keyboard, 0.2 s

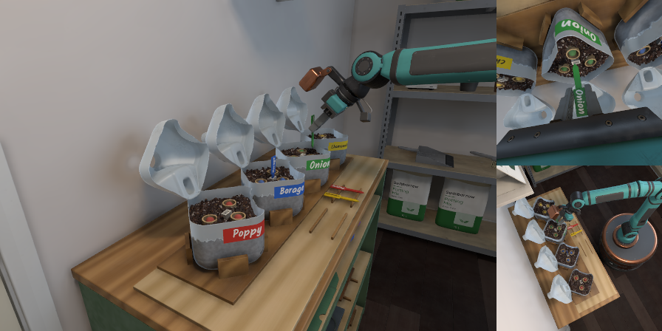R 202 223 906, -56 75 35, -53 0 -85, 22. Camera 436, -1 36 93, 100 2 0

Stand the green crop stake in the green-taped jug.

> a10 f10 w7 x2
